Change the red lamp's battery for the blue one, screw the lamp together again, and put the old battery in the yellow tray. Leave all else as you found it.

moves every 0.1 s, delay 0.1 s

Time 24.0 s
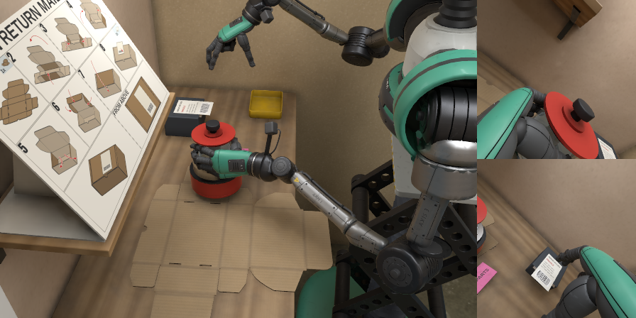C539 R495651543500600500400500493096t515488623i523606624m506606625r490540566l479539560e590645558 L484676479462521590592500539087t515505624i519400626m503405625r487405621l473404607e580673381

L501504500i502513502r500504500e503500503
L501504500e503500502
L501505500e502501502
L501504500r500502500e501501501
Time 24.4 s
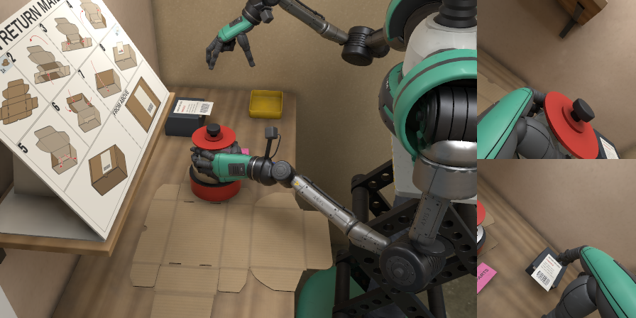C539 R495650543500600500400500493096t515488623i523606624m506606625r490540566l479539560e590645558 L484678479462521590592500539087t515505624i520400626m503405625r487406622l473404607e582673383

hold
hold
hold
R498500488t500505501i500491501m500494500 L500503501t502482502i500507502m500503500r500501500
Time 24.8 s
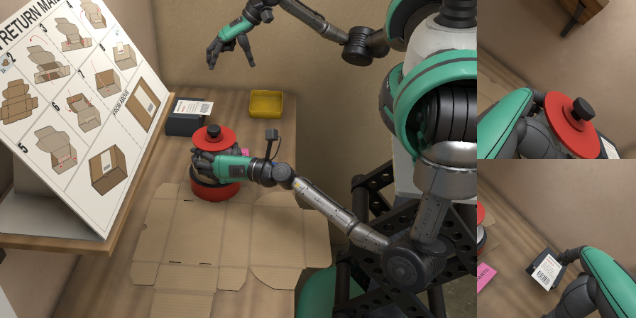C539 R495650543500600500400500493096t515488623i523606624m506606625r490540566l479539560e590645558 L484679479462521590592500539087t517505625i521400626m504405625r487406622l473404607e582673383

R496500474t500511501i500486501m500489500 Lt499500500i499500500m499500500r500501500
R493500459t500511501i501487500m500488500 L500502500t499501500i500499500m500499500r500499500l500499500
R491499449t500512500i501489500m500488500 L500501500t499502500i500498499m500499500r500498500l500498499
R490499442t500512500i500488500m500488500 L500500500t500501500i500498499m500498500r500497500l500497499
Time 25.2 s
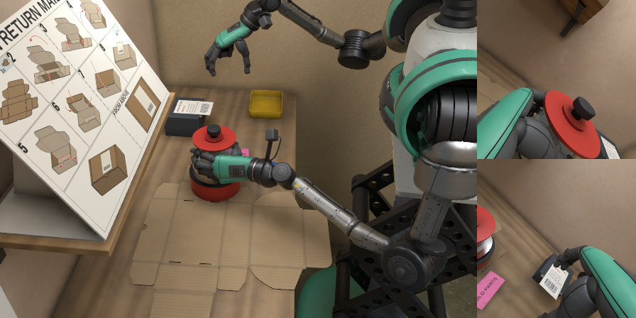C539 R493651531500600500400500494078t515499624i524590625m506594625r490540566l479539560e586646555 L484680479462521590592500539091t517507624i521399626m504404625r487405622l473404607e582673383

R489498440t500512500i500487500m500488500 L500498500t500502500i500497499m500497500r500497500l500496498
R489498439t500512500i500490500m500488500 Lt500502499m500497500r500497500
R490499438t500510500i500495500m500493500 Li500501500
R490501439t500503500i500497500m500495500 Li500503501
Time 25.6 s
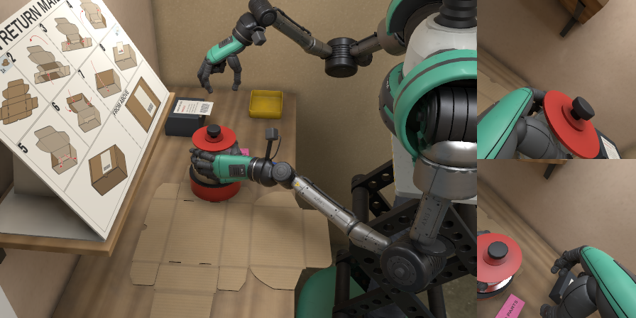C539 R488650506501600500400501494048t515514624i524576625m506579625r490540566l479539560e574648546 L484679479462521590592500539096t516511623i521396625m504400625r487401622l473401605e582673383

R490503441500500501500t500503500i500499500m500497500 Lt501499501i500503501
R491506450t500503500i500497500l500500499
R494509461t501518497i499491499m500491498r500501498l500500498 Lt499501500i499500500m500496500r500495500l499496498
R497513477t500502500i500499500m500498500r500501500l500501500 Li500499500r500494500
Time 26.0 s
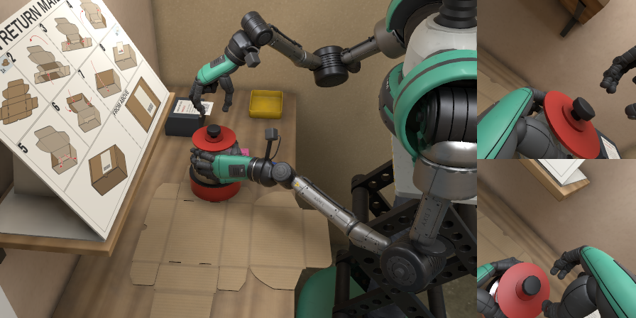C539 R483652484500600501400500494039t515519624i524573625m506575625r490540566l479539559e564649533 L484679479462521590592500539096t517510624i521399626m504400625r487400622l473400605e582673383

R499516489t500496500i500503500m500502500l500500501 Lr500496500
R499512497m500504501r500500501l500500501
hold
Ri500501500
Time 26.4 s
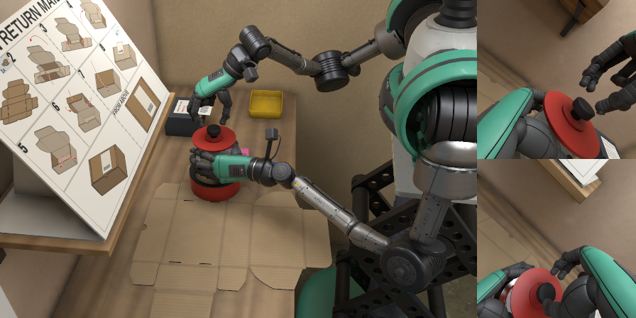C539 R482657479500600500400500494039t515520624i524574625m506574625r490540566l479539560e563650529 L484679479462521590592500539096t516511623i521398625m504396625r487395622l472397603e582673383

L500500500
Lt499499500i500501500m500503500r501503500l500502501
L501499502t499497501i500503500m500505500r501505500l500503502
L502499503i500504500m500505500r500505500l500501501
Lt500493501i500504500m500505500r500505500
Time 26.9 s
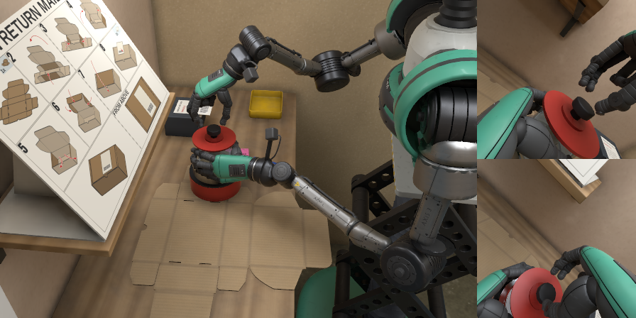C539 R482657479500600500400500494040t515519624i524574625m506574625r490540566l479539560e563650529 L484679479462521590592500539094t515509624i521400626m504400625r488399622l472399604e582673383

L501499501t500498500i500499500m500505500r500505500l500503501
Lt500498500i500502500m500501500r500505500l501505502
R501500500 Lt500493502i500507501m500503500r500501500l500506503
R502505501 Lt500485503i500509501m500504500r500502500
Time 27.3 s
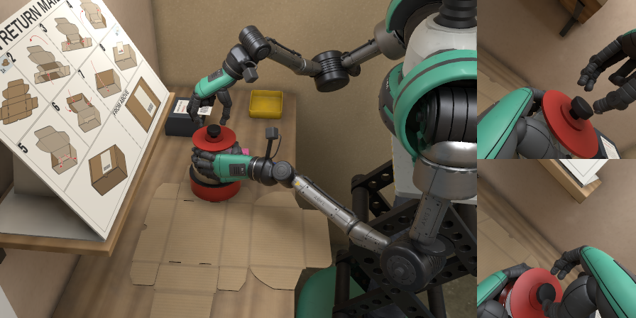C539 R482657479500600500400500494040t515519624i524574625m506574625r490540566l479539560e563650529 L484679479462521590592500539089t515506624i521402625m504402625r487404621l472403606e582673383

R503510502 Lt500483503i500508502r500503500l500502501
R504513502 Lt500483502i500509501m500506500l501502501
R503512502 Li500511502r500504501
R502508501 L500502500
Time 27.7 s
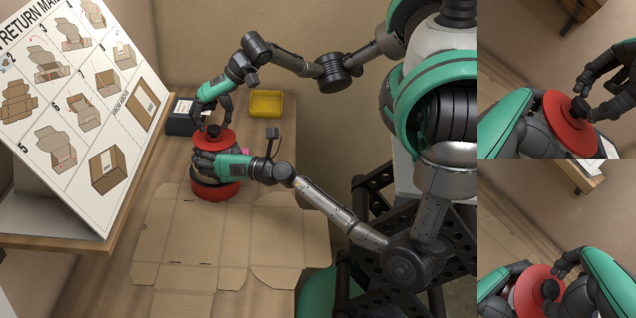C539 R483661480500600500400500494040t515519624i524574625m506574625r490540566l479539560e565652530 L485679479462521590592500539086t515503625i521402625m503402625r487403621l472406607e582673383

L500504500
L501505500
L501506500
L500506501
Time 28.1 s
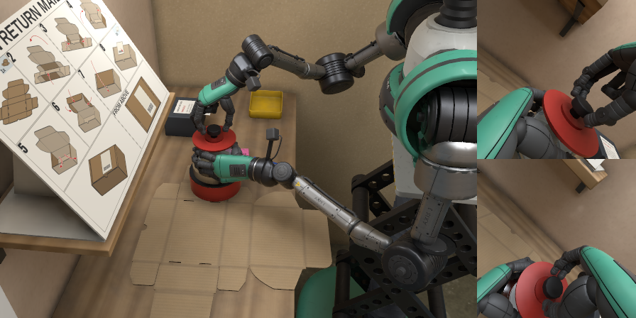C539 R484663480500600500400500494040t515519624i524574625m506574625r490540566l479539560e567653530 L485679479462520590592500539086t517503625i522402626m504402625r488403622l473407608e583673384

hold
hold
R498500514 Lt496485501r500503500
R498500526
R508500523
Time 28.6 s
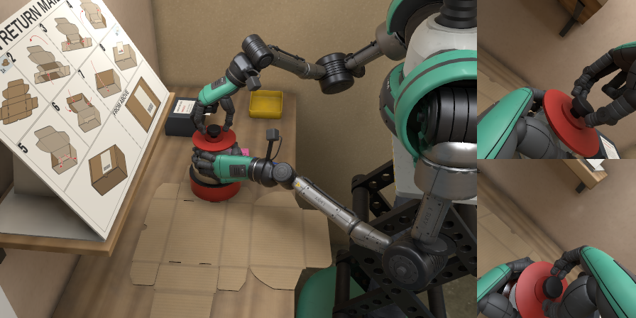C539 R484663481500600500400500494040t515519624i524574625m506574625r490540566l479539560e567653531 L485680479462520590592501539086t517503625i522402626m504402625r488403622l473407608e583673384

R517500509
R512500489 L501505500
R502500473
R503500463499499499500
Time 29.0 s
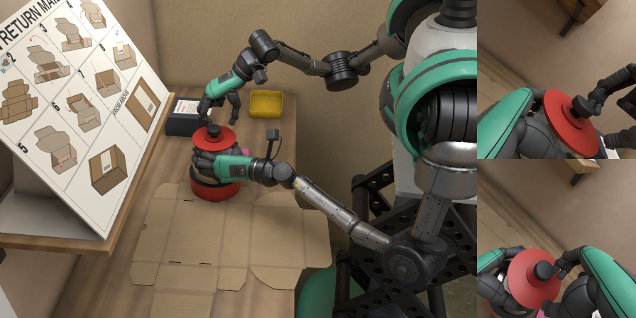C539 R488663487499600501400499494042t515519624i523578626m506574625r490540566l479539560e571654535 L485680479462520590592501539086t517503625i522402626m504403625r488404621l473407608e583673384

R505501463i502491500
R488501477i501490499
R468501495i500497499m501490498
R472499512i500501500 Lt495485502i498509501m500505501r500504500
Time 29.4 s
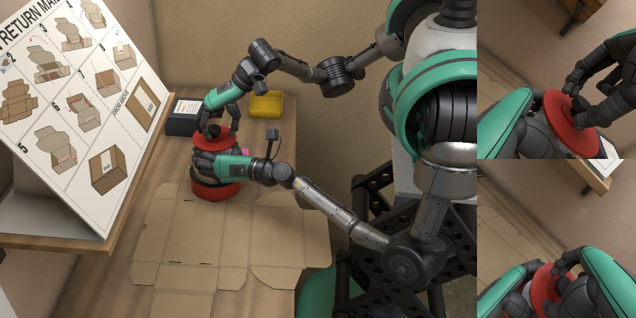C539 R486663474500600500400500494041t515519624i524573625m506577626r490540566l479539560e566654527 L485680480462520590592500539086t517503625i522403626m504403625r488404621l473407608e583673385

R490500520m500499500
R496500526t497503500m500501500
R494500528t492505500i500501500
R507501525t490509500m500501500
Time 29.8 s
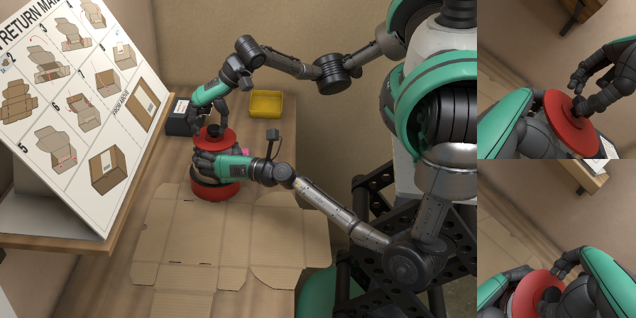C539 R480663480500600499400500493046t522512625i524574625m506573625r490540566l479539560e564652529 L485680479462520590592500539086t517504625i522403626m504403626r488404621l473407608e583673384

R524501513t492513499
R526501482t498505499e508506501
R513500456t502500500
R492500459t503498500
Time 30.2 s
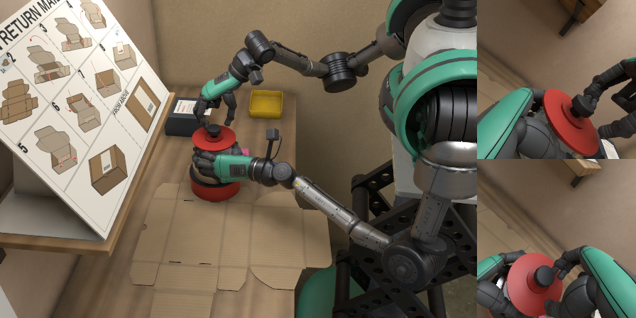C539 R486663484499600500400499494040t512522624i523578626m506574625r490540566l479539560e570654533 L485680480462520590592500539086t516504625i522403626m504403626r488404621l473407608e583673384

R477501484i500495500
R477500520i500499500m500497500 Lt494484502r501504501
R490500540m500499500
R509500538
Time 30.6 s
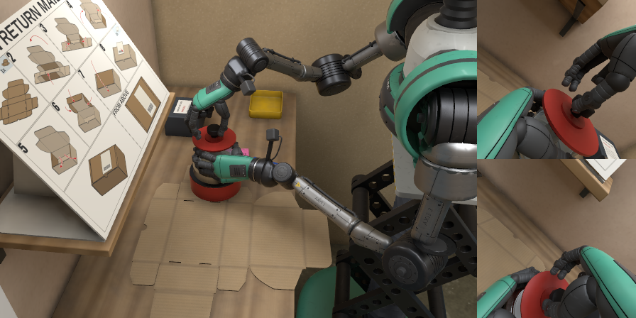C539 R480663477500600500400500493041t518518624i524574625m506575625r490540566l479539560e564652528 L485680480462520590592500538086t516504625i522403626m504403626r488404621l473407608e583673384

R521501520t491507500
R520500482t497503500 Lm500505500r500503500
R509500455t500501500
R492500458t501500500
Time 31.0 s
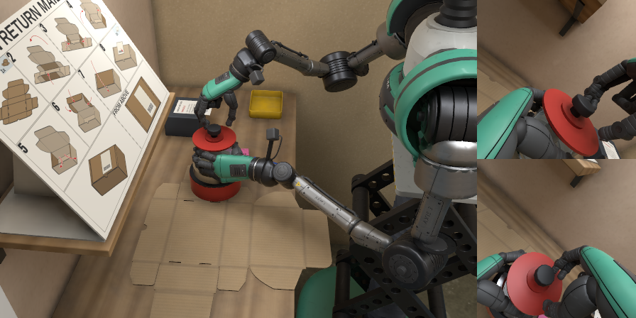C539 R486663485499600500400499494042t514520624i523579626m506574625r490540566l479539560e570654533 L485680480462520590592500539087t516505625i522403626m504403626r489404622l473407608e583673384

R478500484i500495500
R477500520i500499500
R489500540
R509501539
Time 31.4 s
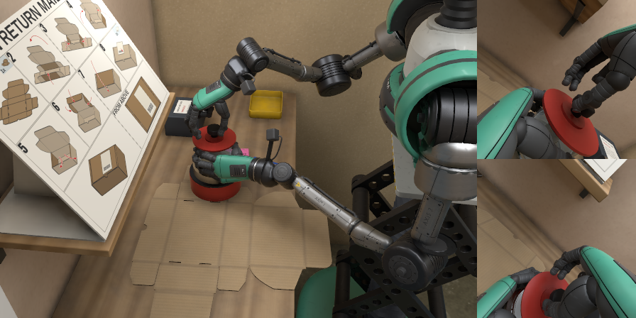C539 R480663477500600500400500493040t518519625i524574625m506574625r490540566l479539560e564652527 L485680480462520590592500538087t516505625i522403626m505403626r488404621l473407608e583673384

R522501521t491507499
R521501482
R509500455t500501500
R491500459e480495477
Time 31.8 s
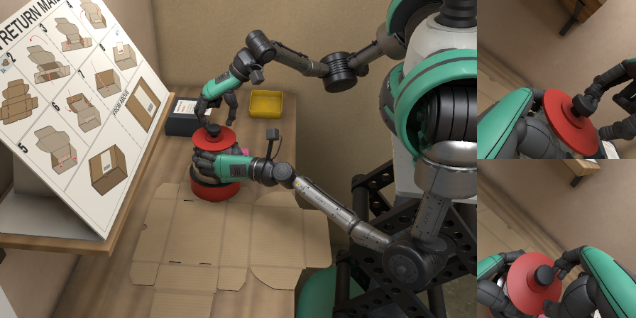C539 R486663485499600500400499494042t514520624i523579626m506574625r490540566l479539560e570654533 L485680480462520590592500539087t516504625i522403626m505403626r488404621l473407608e583673384

R478501484i500496499
R478500520i500499500
R490500540
R509500538t497501500
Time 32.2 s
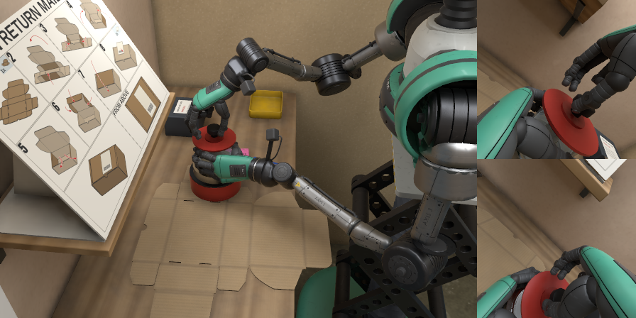C539 R480663477500600500400500493041t518518625i524574625m506574625r490540566l479539560e564652528 L485680480462520590592500538087t516504625i522403626m505403626r488404621l473407608e583673384

R521501521t491507499
R521501482t497504499
R510500455t500501500 Lt495485501r500504501
R492500458
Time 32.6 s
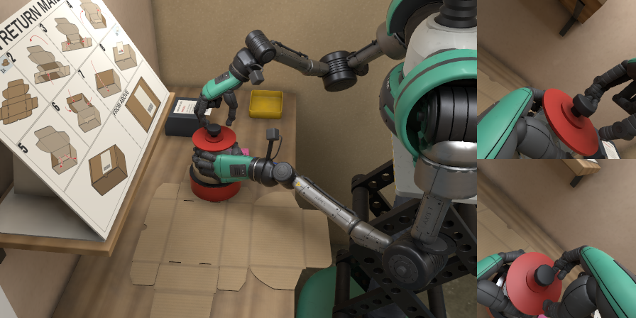C539 R486663485499600500400499494041t514520624i523578626m506574625r490540566l479539560e570653534 L485680480462520590592500539087t516504625i522403626m505403626r488404621l473407608e583673384

R478501484
R478500520
R490500540
R509500538
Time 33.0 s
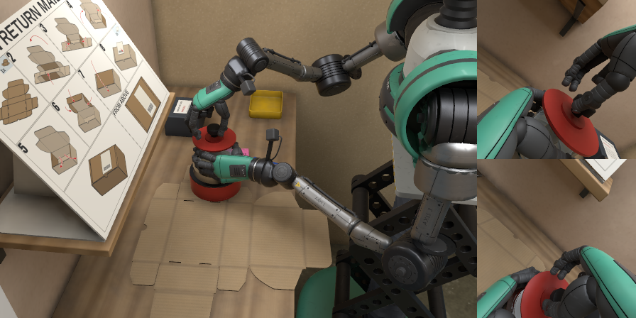C539 R480663477500600500400500493041t518519625i524574625m506574625r490540566l479539560e564652527 L485680480462520590592500539086t516504625i522403626m505403626r488404622l473407608e583673384

R521501521t492507499
R521501482
R509500454t500501500
R491500458
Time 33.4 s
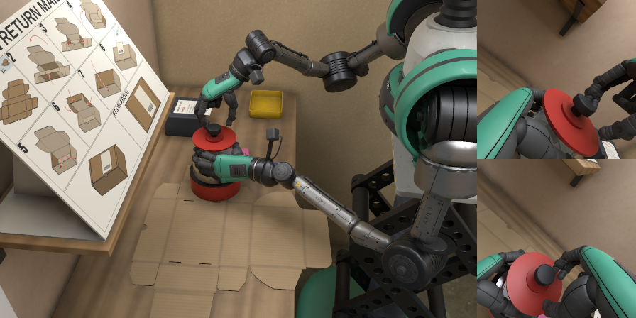C539 R486663485499600500400499494041t514520624i523578626m506574625r490540566l479539560e570654533 L485680480462520590592500539086t516504625i522403626m505403626r488404622l473407608e583673384

R478500485t501499500
R478500520
R490500540e507495522
R509501538t497501500
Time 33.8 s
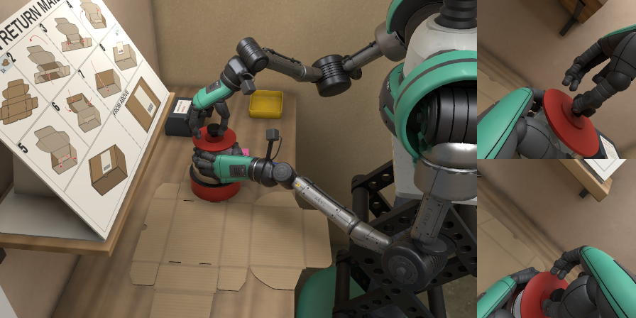C539 R480663477500600500400500493041t518518624i524574625m506574625r490540566l479539560e564652527 L485680480462520590592500538086t516504625i522404626m505403626r488404622l473407608e583673384

R522501521t491507500
R521501482t497504500 Lt496485502r500502500
R510500455t500501500
R491500458
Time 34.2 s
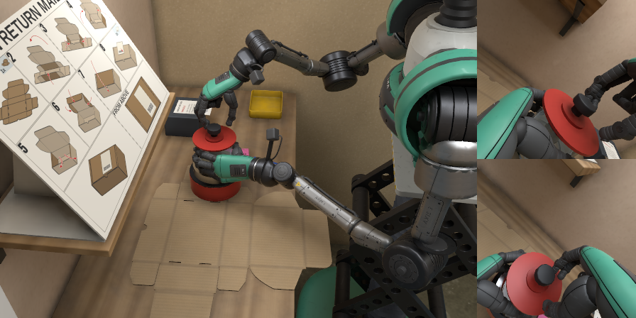C539 R486663485499600500400499494042t514520624i523579626m506574625r490540566l479539560e570653534 L485680480462520590592500539086t516504625i521403626m505403626r488404622l473407608e583673384

R478501484
R478500520
R490500540
R509500538
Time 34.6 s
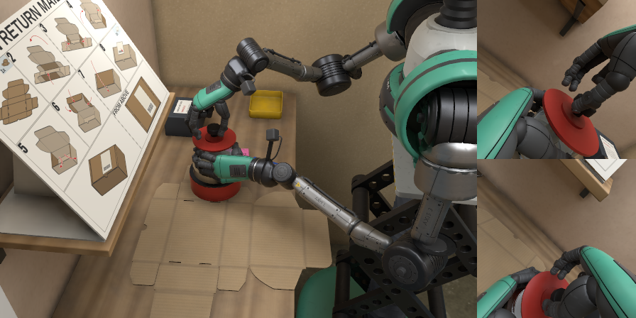C539 R480663477500600500400500493041t518519625i524574625m506574625r490540566l479539560e564652527 L485680479462520590592500538086t516504625i522403626m505403626r488404622l473407608e583673384

R521501521t492506499
R521501482
R509500455t500501500
R491500458
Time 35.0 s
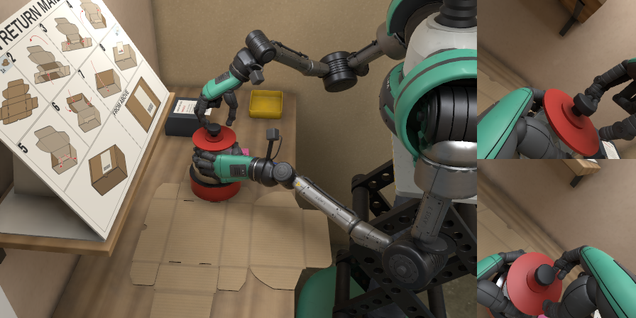C539 R486663485499600500400499494042t514519624i523579626m506574625r490540566l479539560e570654533 L485680480462520590592500539086t516504625i521403626m505403626r488404622l473407608e583673384

R478500484
R478500520
R489500540e506494522
R502501538
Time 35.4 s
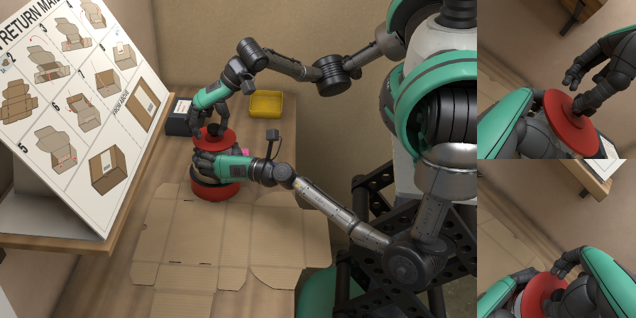C539 R480663477500600500400500493041t518519625i524574625m506574625r490540566l479539560e564652527 L485680480462520590592500538086t516504625i522403626m505403626r489404622l473407608e583673384

R509502522t491506499
R510501494
R506499477t500501500
R502500480
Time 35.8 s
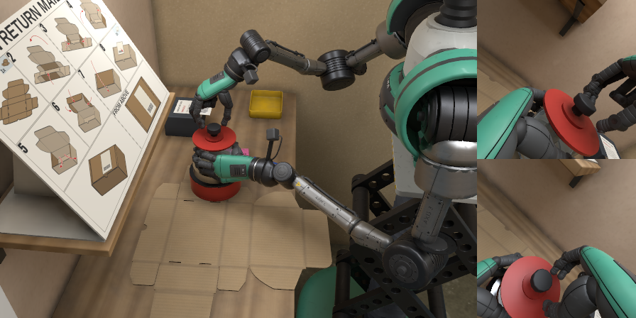C539 R483663485500600499400500494040t514519624i524574625m506574625r490540566l479539560e568652533 L485680480462520590592500539086t516504625i521403626m505403626r488404622l473407608e583673384

R500500492 Lt497485502r499503500
hold
hold
hold
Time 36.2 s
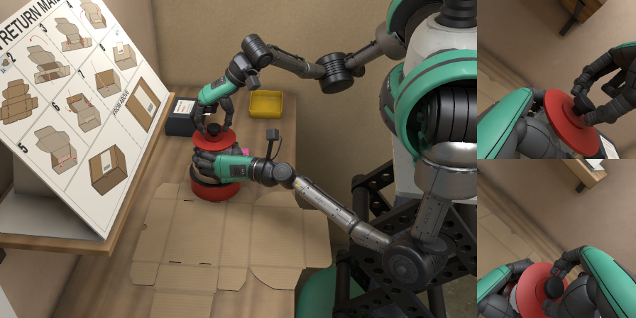C539 R484663480500600500400500494040t515519624i524574625m506574625r490540566l479539560e567652531 L485680480462520590592500539086t516504625i521403626m505403626r488404622l473407608e583673384

R498500514
R498500526
R505500523
R512500506
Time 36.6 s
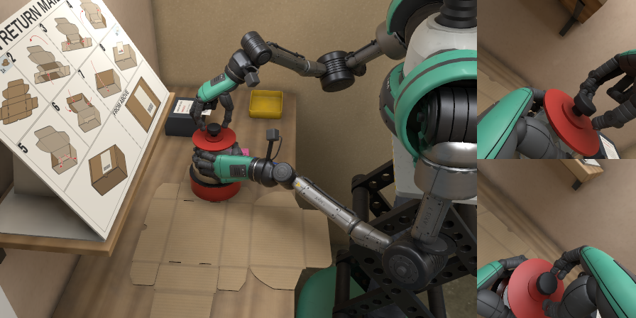C539 R483663485500600500400500494040t515519624i524574625m506574625r490540566l479539560e568652533 L485680480462520590592500538086t516504625i521403626m505403626r488404622l473407608e583673385

R512501475
R505500452
R490501458
R478501485i500495499
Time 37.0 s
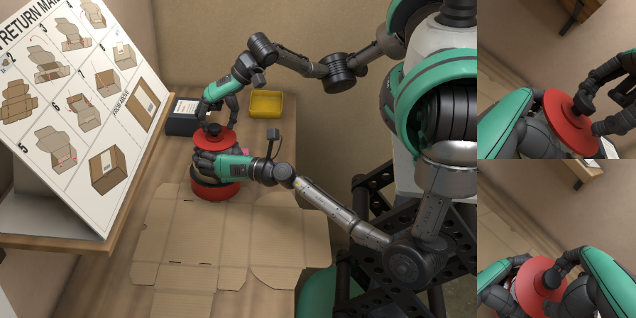C539 R486662480499600500400499494044t515520624i524578626m505578626r490540566l479539560e568654531 L485680480462520590592500539086t516504625i521403626m505403626r488404622l473407608e583673384

R478500520i500499500
R490500540
R509501537 Lt496485502i499509501r500504501
R521501518t497508499
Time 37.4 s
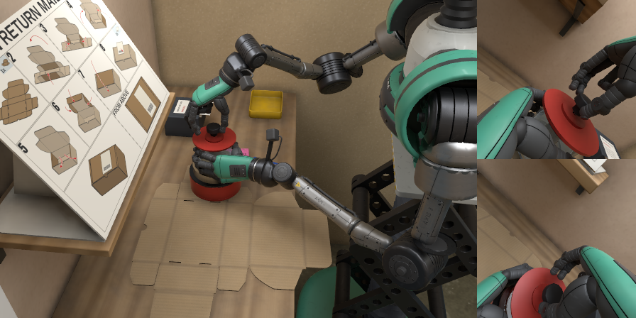C539 R480663482500600500400500494047t518513625i524574625m506574625r490540566l479539560e565652530 L485680480462520590592500539086t516504625i521403626m505403626r488404621l473407608e583673385

R521500481t499502500
R510499455
R492501460 Lr500502500
R477502486
